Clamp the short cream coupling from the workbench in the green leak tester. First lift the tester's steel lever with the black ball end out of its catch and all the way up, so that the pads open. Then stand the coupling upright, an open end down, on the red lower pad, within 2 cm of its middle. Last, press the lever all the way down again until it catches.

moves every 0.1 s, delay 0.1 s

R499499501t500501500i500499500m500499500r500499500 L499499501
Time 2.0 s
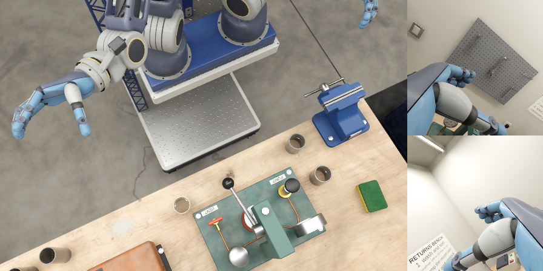C573 R438639297509484402404473496080t513490603i518589604m503590605r489590602e473628417 L570659370437499423423500563081t513510603i518411604m503411605r489410602e508628441

R500503496501497501500t500505501i500497501r500498500
R502510488502493502500t500515503i500492502m500495500
R504519480503489503500t500500501i500499500m500498500 L500500501
R506525476503486504500
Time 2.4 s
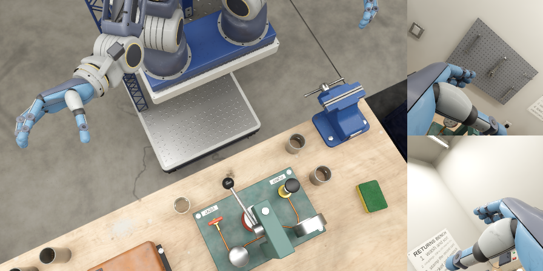C573 R439642293516486402405471489075t513498605i518584606m503587605r490588602e472627415 L570659370437499423423500563081t513510603i518411604m503411605r489410602e508628441

R509530475504483505500
R512534476504482505500i500502500
R513536479504482505500
R514537483505482506500
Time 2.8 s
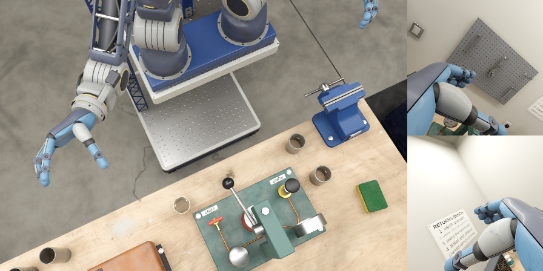C573 R445655282540494408413466465080t513492604i518587605m503587605r489588602e467625400 L570659370437499423423500563081t513510603i518411604m503411605r489410602e508628441

R516538487505482506500
R517540490504483505500
R518541493504483505500
R519541496505482505500
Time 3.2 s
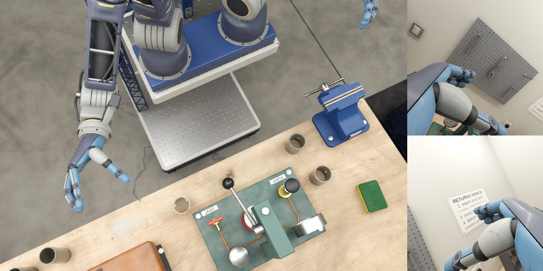C573 R452673277562503421428463442080t513492604i518587605m503587605r489588602e463625383 L570659370437499423423500563081t513510603i518411604m503411605r489410602e508628441

R519541499505482506500
R519541501504482506500
R520541503504482505500
R521541505504483505500
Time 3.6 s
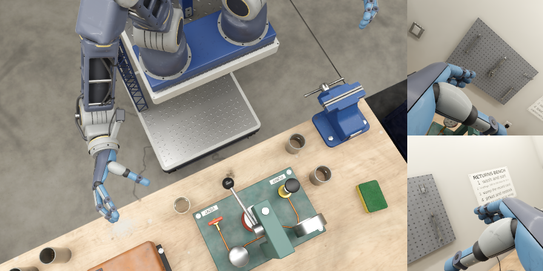C573 R462691277580514441449462422080t513492604i518587605m503587605r489588602e459630366 L570659370437499423423500563081t513510603i518411604m503411605r489410602e508628441

R521542507504483506500
R522542509505482506500
R522542511505482505500
R523541512505482505500
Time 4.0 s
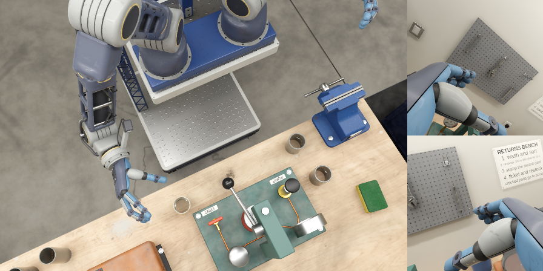C573 R471710280590524465474465410080t513492604i518587605m503587605r489588602e456637351 L570659370437499423423500563081t513510603i518411604m503411605r489410602e508628441

R523542512504482505500
R524542513504482506500
R525542514504483506500
R525542515505483505500
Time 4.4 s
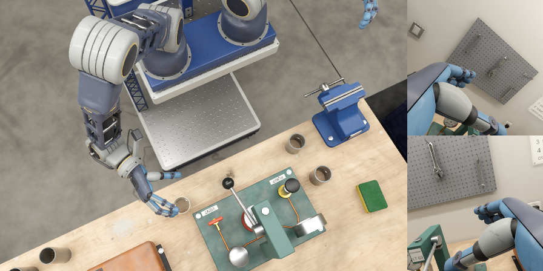C573 R482728286594533491501470405080t513492604i518587605m503587605r489588602e454646337 L570659370437499423423500563081t513510603i518411604m503411605r489410602e508628441

R526542516505482505500
R527542516504482506500
R528540515504483506500
R528538514504484505500
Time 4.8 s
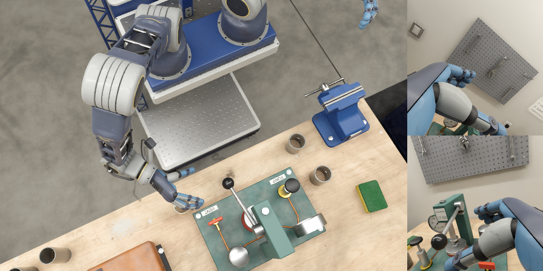C573 R493747293590540517528478407080t513492604i518587605m503587605r489588602e456658325 L570659370437499423423500563081t513510603i518411604m503411605r489410602e508628441

R525531511504487504500
R520523508503490503500
R512513504501494502500
R505505502
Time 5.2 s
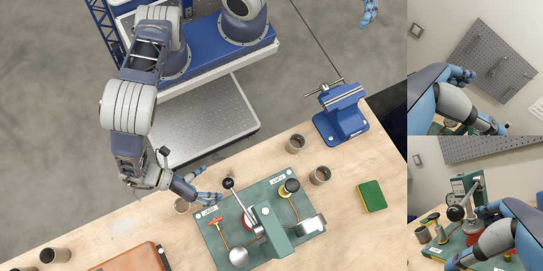C573 R503760298583543535545484412080t513492604i518587605m503587605r489588602e462667318 L570659370437499423423500563081t513510603i518411604m503411605r489410602e508628441

hold
hold
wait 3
R499498502
hold
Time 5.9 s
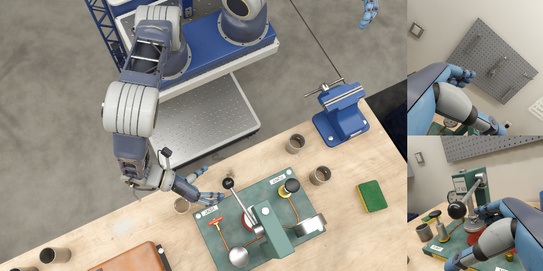C573 R503760298583543536546484413080t513492604i518587605m503587605r489588602e463668317 L570659370437499423423500563081t513510603i518411604m503411605r489410602e508628441

R499498502
hold
hold
R513501499
R526504498
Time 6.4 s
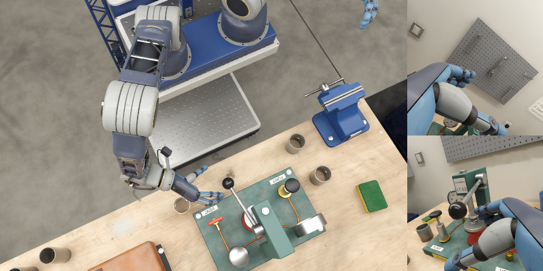C573 R503760298583543536546484413080t513492604i518587605m503587605r489588602e463668317 L570659370437499423423500563081t513510603i518411604m503411605r489410602e508628441

R534508498
R534509499
R526502502500500501500
R515492504
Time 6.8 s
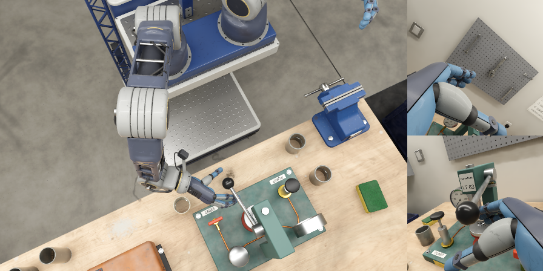C573 R516763297583543536546484413080t513492604i518587605m503587605r489588602e469670316 L570659370437499423423500563081t513510603i518411604m503411605r489410602e508628441

R505483506501502501500
R501476507501503501500
R501463507501504501500i502500500e504464525
R502451505501506502500i505500500e505455536
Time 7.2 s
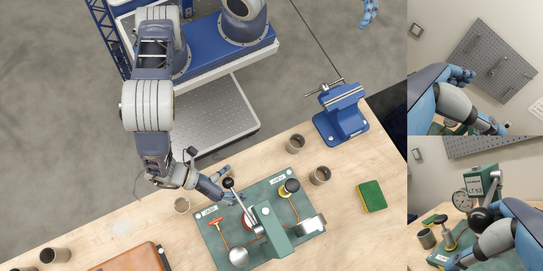C573 R520759298583544535544487411080t513492604i514587605m503587605r489588602e471665320 L570659370437499423423500563081t513510603i518411604m503411605r489410602e508629441

R505448498501507503500e505453542
R509447489502507503500e505458545
R513450480502507503500i504500500
R516455473503508503500
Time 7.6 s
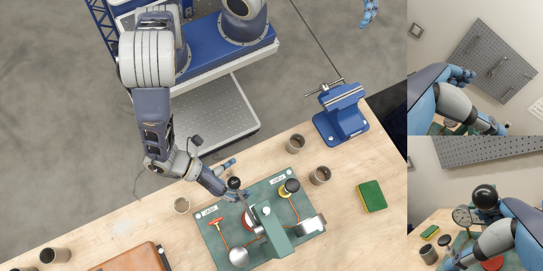C573 R522738297584546528535492407080t513492604i517586605m503587605r489588602e473646336 L570659370437499423423500563081t513510603i518411604m503411605r489410602e508628441

R519463465503508503500i503501500
R521471460503508502500i501501500
R522481458503508502500i498501500m502504499
R522490459502508503500i498500500m502506499
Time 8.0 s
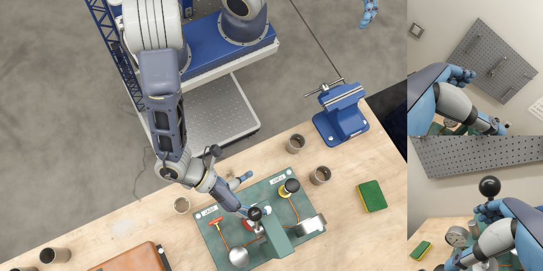C573 R530723282585548521524499403080t513492604i520587605m502583606r489588602e476639346 L570659370437499423423500563081t513510603i518411604m503411605r489410602e508628441

R518497465502506502500
R512501474501504501500m501507499
R505502486
R501500496m500504499r500504499
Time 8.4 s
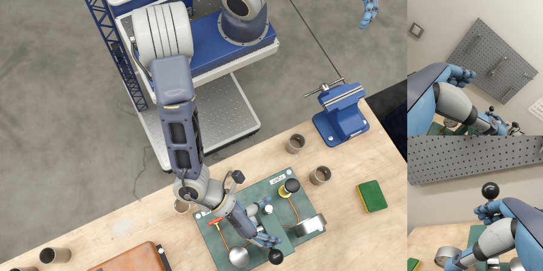C573 R538721267585550515516503401080t513492604i518587605m504587605r490585603e480643342 L570659370437499423423500563081t513510603i518411604m503411605r489410602e508628441

R499500500500501500500
Rr499507498
Rr499508498
R498499502m499505498
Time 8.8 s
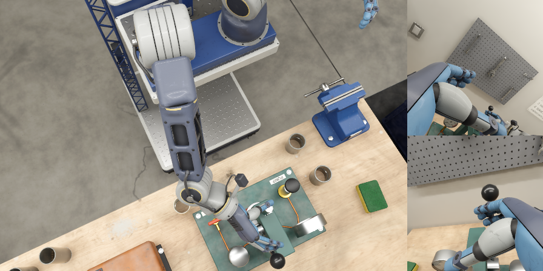C573 R538721266586550514514503401080t513492604i518587605m505586606r490583603e481643342 L570659370437499423423500563081t513510603i518411604m503411605r489410602e508628441

R491494508r499509497
R482491515m498504499r499509497
R471504518500501500500m499499500r499505498
R464523516500503501500m500497501r500498501
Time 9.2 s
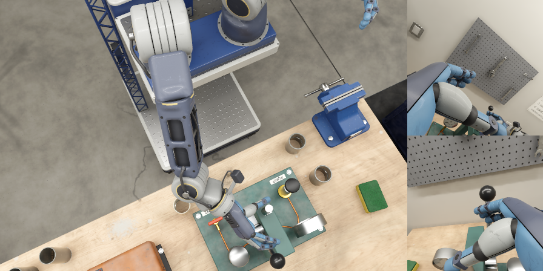C573 R535719269586550514514503401080t513492604i518587605m504591604r489591601e479641345 L570659370437499423423500563081t513510603i518411604m503411605r489410602e508628441

R461535513500506501500m500496501r501495502
R462538511500509501500t500503501i500497501m500494501r501492502e497510486
R462539510500511502500t500509502i499495501m500497501
R463539511499511502500t500503500i500497500m500497500
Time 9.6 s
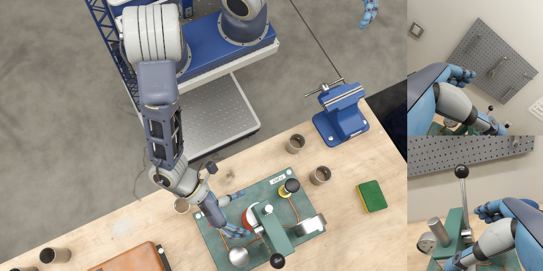C573 R519732274586551506505503400080t513492604i518586605m503587605r490588602e476642341 L570659370437499423423500563081t513510603i518411604m503411605r489410602e508628441

R462540511499511502500t500509502i500495501m500498500
R463539512500511501500t500497500i500501500m501500500
R462538512500512501500m500499500
R462538513500512502500i500502499
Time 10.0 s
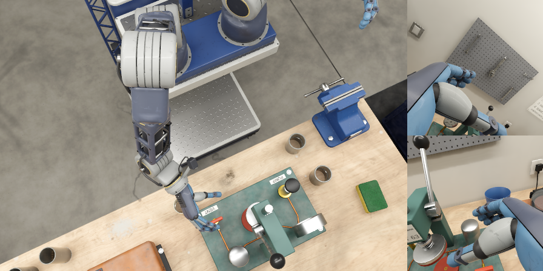C573 R504749278584553492489503401071t513499606i518582606m503584605r490585602e473650332 L570659370437499423423500563081t513510603i518411604m503411605r489410602e508629441

R462538514500513502500e492530473
R463537516500513502500
R463536517500513502500
R463536518499513502500
